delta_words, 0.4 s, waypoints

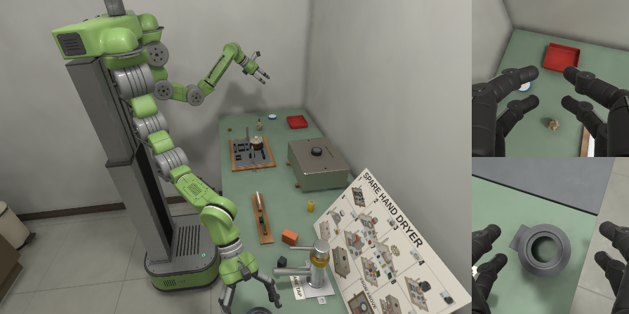R -11 668 284, 28 77 -57, -90 0 -44, 103, tips 18 -59 147, 18 59 147, -18 59 147, -18 -59 147. L 124 488 1453, 68 71 20, 29 0 -96, 25, tips 19 20 147, 18 -20 146, -18 -20 147, -18 21 147. Base. Camera 807, -5 58 82, 100 8 0

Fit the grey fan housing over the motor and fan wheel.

R right 1 down 6 away 1 tipaway 0 open 1t500500500i500501500m500501500r500499500 L right 0t500500500i500500500m500499500r500500500 B500500500
